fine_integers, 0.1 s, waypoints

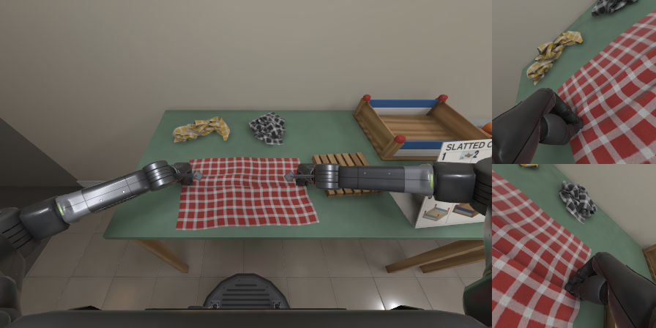R 470 -216 15, 0 0 -100, 100 0 0, 0, tips 13 52 123, 22 49 125, 2 48 125, -13 47 121, -27 49 109. L 472 226 18, 1 -1 -100, -100 1 -1, 0, tips 12 -46 123, 21 -46 124, 4 -49 127, -12 -47 122, -27 -49 110. Base. Head 0 50. Camera 68 0 620, 64 0 -77, 0 -100 0
46979,-21563,1476,22256,22166,39,0,1278,5197,12275,2184,4896,12524,210,4755,12504,-1275,4659,12119,-2716,4872,10941,47243,22599,1793,-22126,22252,-166,0,1231,-4599,12270,2119,-4562,12404,364,-4948,12674,-1244,-4664,12192,-2710,-4871,10951,0,0,0,-7,8738

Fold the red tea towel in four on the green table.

47042,-21579,1994,22146,22286,20,0,1961,8360,10504,1843,2792,11451,521,3723,11976,-1269,4737,12156,-2751,4955,10939,47212,22701,2216,-22155,22307,-16,0,2040,-7731,10420,1850,-2828,11428,497,-3762,11951,-1243,-4698,12190,-2707,-4964,10948,-16,70,-5,-102,8709
